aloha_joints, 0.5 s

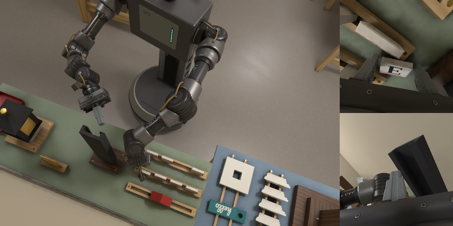R joints 62 9 -44 95 -28 -26 -100, 665 98 357, 59 81 3, 77 -55 -31, 0. L joints 96 12 -130 49 -64 34 -13, 660 249 24, -7 -5 -100, 58 -82 0, 68. Torso joints 591. Base. Camera 857 448 1227, -38 -16 -91, -54 84 7
[1.677, 0.202, -2.263, 0.854, -1.119, 0.595, -0.226, 0.62, 1.083, 0.164, -0.760, 1.655, -0.496, -0.447, -1.743, 0.00, 0.591, 0.000, 0.000, 0.000]

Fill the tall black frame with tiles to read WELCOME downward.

[1.677, 0.204, -2.261, 0.860, -1.118, 0.591, -0.224, 0.43, 1.083, 0.164, -0.760, 1.655, -0.495, -0.447, -1.743, 0.00, 0.591, 0.000, 0.000, 0.000]
